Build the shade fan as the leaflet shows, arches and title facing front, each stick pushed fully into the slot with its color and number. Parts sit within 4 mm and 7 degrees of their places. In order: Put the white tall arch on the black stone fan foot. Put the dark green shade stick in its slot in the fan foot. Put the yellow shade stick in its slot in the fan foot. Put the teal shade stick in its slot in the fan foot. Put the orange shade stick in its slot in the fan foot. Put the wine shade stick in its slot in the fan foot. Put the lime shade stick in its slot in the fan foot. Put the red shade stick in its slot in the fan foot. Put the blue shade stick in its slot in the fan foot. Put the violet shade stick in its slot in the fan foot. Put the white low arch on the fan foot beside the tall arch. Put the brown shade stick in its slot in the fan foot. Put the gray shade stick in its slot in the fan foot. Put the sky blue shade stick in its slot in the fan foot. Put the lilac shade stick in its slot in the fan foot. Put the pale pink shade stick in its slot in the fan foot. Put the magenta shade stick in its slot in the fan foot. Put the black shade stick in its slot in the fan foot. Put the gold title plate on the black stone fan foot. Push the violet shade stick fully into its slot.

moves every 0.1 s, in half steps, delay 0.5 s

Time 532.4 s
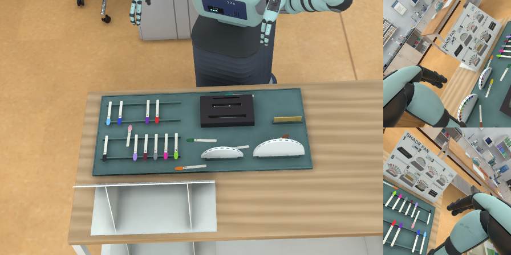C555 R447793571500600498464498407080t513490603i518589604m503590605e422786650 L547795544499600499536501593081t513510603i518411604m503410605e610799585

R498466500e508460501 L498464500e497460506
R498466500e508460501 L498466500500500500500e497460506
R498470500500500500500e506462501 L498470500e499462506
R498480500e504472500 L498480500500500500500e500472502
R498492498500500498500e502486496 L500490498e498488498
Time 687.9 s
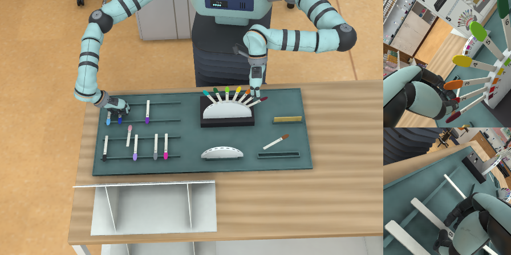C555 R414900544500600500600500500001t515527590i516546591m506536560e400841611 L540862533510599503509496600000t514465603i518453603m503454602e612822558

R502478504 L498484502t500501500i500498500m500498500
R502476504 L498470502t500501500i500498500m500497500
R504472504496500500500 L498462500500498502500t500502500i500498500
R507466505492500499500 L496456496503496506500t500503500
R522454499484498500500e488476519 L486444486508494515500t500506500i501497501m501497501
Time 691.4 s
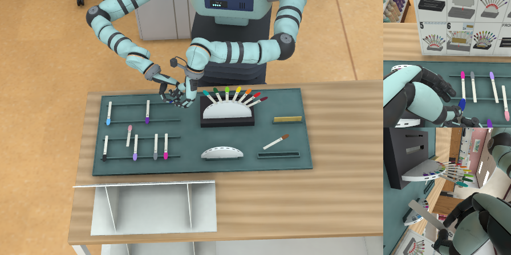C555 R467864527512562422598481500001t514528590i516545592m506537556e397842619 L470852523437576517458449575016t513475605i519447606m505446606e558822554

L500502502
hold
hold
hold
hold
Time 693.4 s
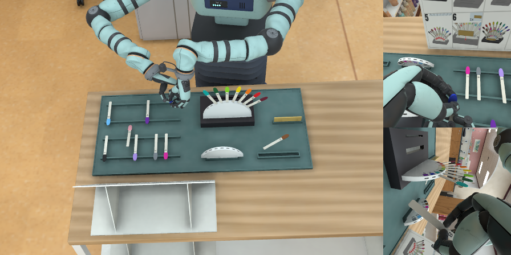C555 R467864527512562422598481500001t514528590i516545592m506537556e397842618 L466856524441579516451449571002t514467603i518452604m503452603e551821556

Rt501503499i500499500 Li500503499
Rt500501500 Lm500502499
Rt500499500i500501500 Lt500497499
Rt500498500
Rt500498500i500503500
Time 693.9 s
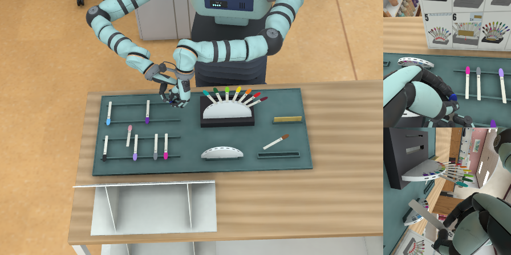C555 R467864527512562422598481501001t515528590i516545591m506537556e397842618 L466856524441579516451450571000t514466604i517454603m503454602e551821556

Rt500497500i500503500
Rt500494500i499508500m500500501
Rt500496500i499508500m500499503
Rt500499500m500499504
Rm500500504
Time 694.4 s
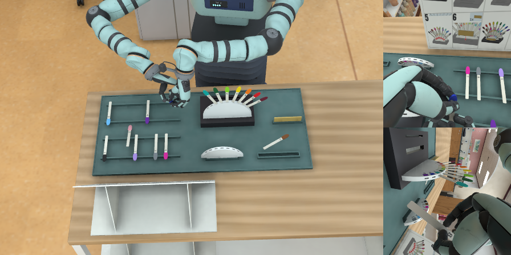C555 R467864527512562422598481500003t515526591i516547592m506537556e397842618 L466856524441579516451450571000t514466604i518454603m503455602e551821556

R504496504t500502500m500500503
R501488512
R499480522502500502500m500500502e491478511
R499476528506500503500e488470513
R494476532510498501500e490470513 L505496505498500500500
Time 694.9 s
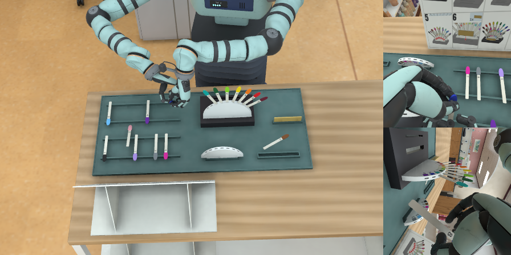C555 R467864527512562422598481500010t515522591i515555592m506536560e397842618 L467856524441579516451450571000t514467604i518454603m503455602e551821556

R482482536520498504500 L509496507496506496500
R465492542531498508500 L513494508493514493500
R447518536543496509500 L517490512487522490500
R437542525549496510500 L520486518484530486500
R434558516549496510500 L524482519480536484500
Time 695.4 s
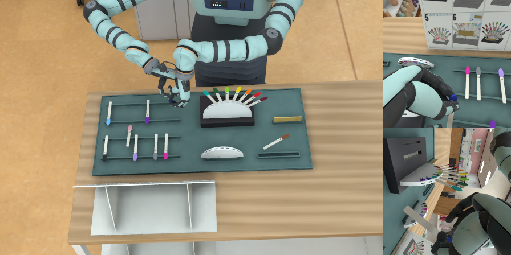C555 R465859534511567426599483500010t515524591i515555592m506537563e394836622 L467856524442580515451451572000t514467604i518454603m503455602e551821556

R437566509551496510500 L526480521478538481500
R445572504551496512500 L527482523478538479500e519500494
R456576501547496512500 L527484523480540482500
R470570500541496511500 L528488521480538482500
R484558500533498508500 L528494519480536482500
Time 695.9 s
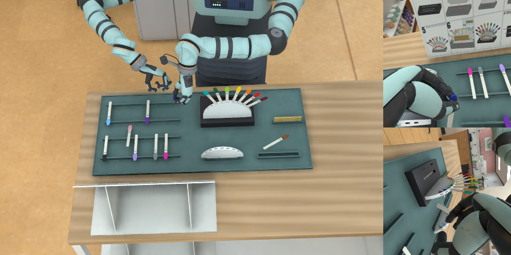C555 R451868542507589456600491498010t515524591i515555592m506537563e392830625 L472854527455588516465466587000t514467604i518454603m503455602e556820555

R494544499521500507500 L524502515484532484500
R500532502509500505500 L519508508487524488500
R502516502 L517512506493514493500
L518514504496506496500
hold
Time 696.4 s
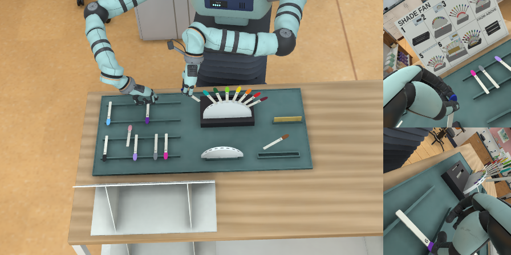C555 R439888543501600495600499500010t515524591i515555592m506537563e398835613 L479851532476597509496490599000t514467604i518454603m503455602e563819553

L504500502
hold
hold
R504508502500500498500 L506500503504500498500
R506518501 L508502503506502497500
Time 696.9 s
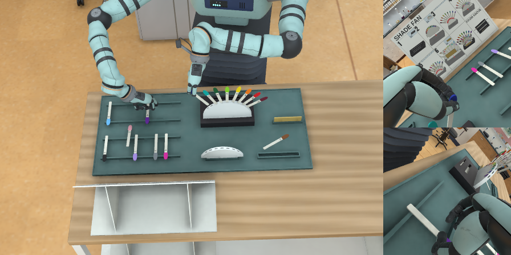C555 R439893543499600500600501500010t515524591i515555592m506537563e400837611 L484855533484599505508496600000t514467604i518454603m503455602e567822552

R506518501500498498500 L508502501508500497500
R504516502 L506502501506500499500
R504516502 L506502503
R502512502 L506502503
R502504502 L506500503
L506500501
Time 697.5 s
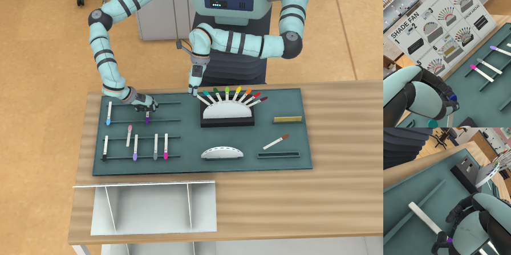C555 R440897543500600500600500501010t515524591i515555592m506537563e401840610 L484856533486598510508491599000t514467604i518454603m503455602e567822552

L506502501
L506504501
L508504503
L508502503
L506500503
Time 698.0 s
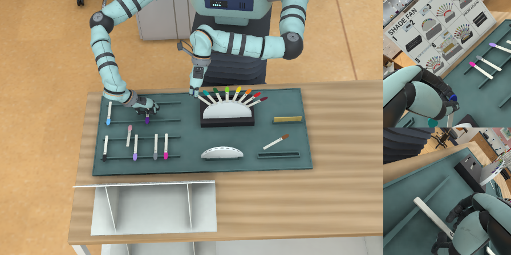C555 R440900543500600500600500501010t515524591i515555592m506537563e401842610 L485857533486598510509491599000t514467604i518454603m503455602e568823552

hold
hold
R502496500t500502500i500497500 L506500501
Rt500505500i500495500 L510504501
L512508501
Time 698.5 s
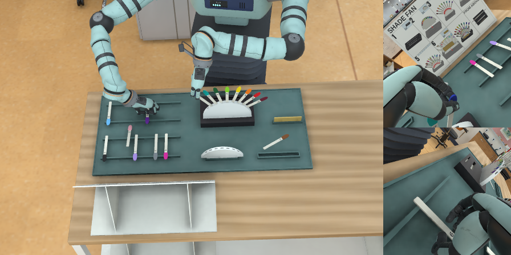C555 R440900543500600500600500501010t515524591i515555592m506537563e401842610 L486859534486598510509491599000t514467604i518454603m503455602e569824552

Ri501495500 L512508501
Ri501495500 L512508503502500498500
Rt500501500i501495500 L510506503
R502496502t500497500i500499500 L508502501500500500500
Rt500500499i500499499m500500499 L506500501
Rt500501498i500498498m500500497
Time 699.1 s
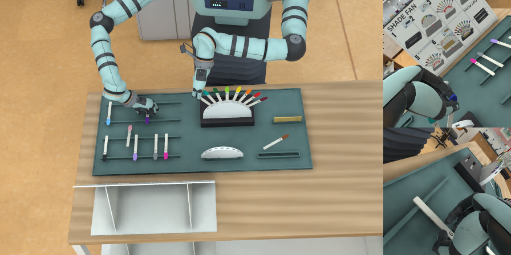C555 R440900543500600500600500501004t515528591i515551592m506537563e401842610 L488860533486598510509491599000t514467604i518454603m503455602e571825551

Rt500503498i500496498
Rm500500497
Rm500500497 L504498502
Lt500498499i500502499
R502488502t501503500m500500497 Lt500499500i500501500m500501500
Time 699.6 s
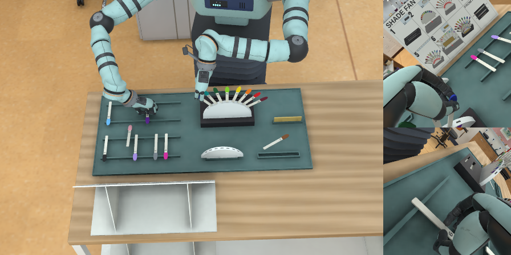C555 R440900543500600500600500501002t515527590i516547592m506537562e401842610 L489862533487598511509490599000t514466604i518454603m503455602e572826551

R502480504 L502496502t500501500i500499500m500499500
R500478504 L504484500t500501500i500498500m500498500
R500478504 L506470499t500502500i500498500m500497500
R502478504498500500500 L506466499500498502500t500503500i500497500m500497500
R502476502494500499500t500504498i500498500 L506466499504496504500t500505500i500497501m500498501
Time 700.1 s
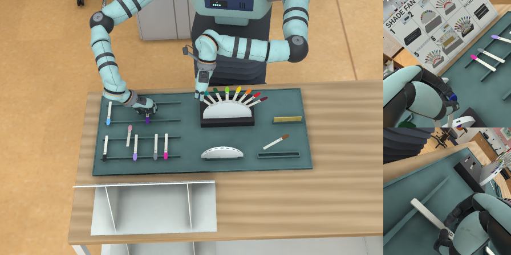C555 R440899543500600500600500501001t514528590i516546591m506537558e401841610 L489862533487598511509490599000t514467604i518454603m503455602e572826551

R504472500484502496500e488488517 L496466498509490511500t500505500i501497501m501497502
R508466497473504493500 L482468496514482516500t499504500i502497501m501496502
R513456489463504492500 L462480496520478522500i502497501m502496502
R518448482457504489500 L446494496523474527500
R527446477453508486500 L438506495525470527500t500501501
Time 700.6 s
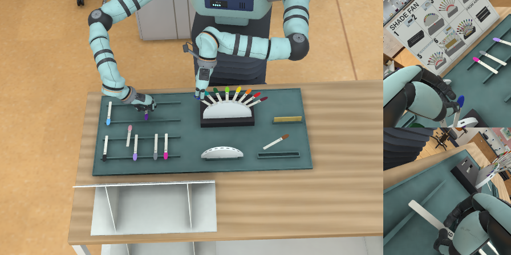C555 R439894543500600498600500500000t515528591i516545591m506537556e399838611 L490856533485598512507489599006t514470604i518451604m503452603e573822551

R534444472454508483500 L436510495523470529500
R542442471454508481500 L442510495521474527500i500499500m500499500
R551446476454508477500 L450506498519476524500
R553462498461506475500 L464502500514482520500
R548480522467506476500 L476500499509488513500
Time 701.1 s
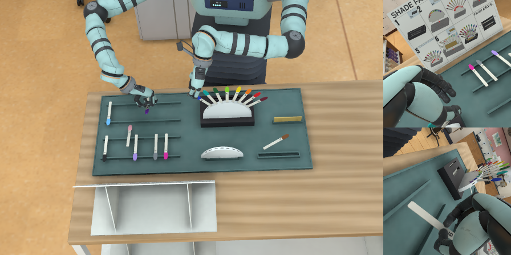C555 R444882538508592463599490497000t514528591i516545591m506537556e394837621 L477852531461589525489469594014t513474604i520447605m505447605e565822552

R537484527474504479500 L490498501503492506500
R526486521484500484500 L498498504
R517492512e505518509 L502498502500500502500
R508496503498500498500e502504498 Le496510502
Re502504498
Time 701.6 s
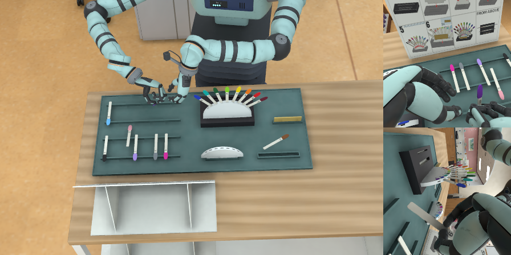C555 R455870533520571432596471498000t514528591i516545591m506537556e394846629 L464854530441576529480452585016t513475605i520446605m505446605e557826555

hold
hold
L499498506499494494500
L495498507500490486500
L493496509500488482500
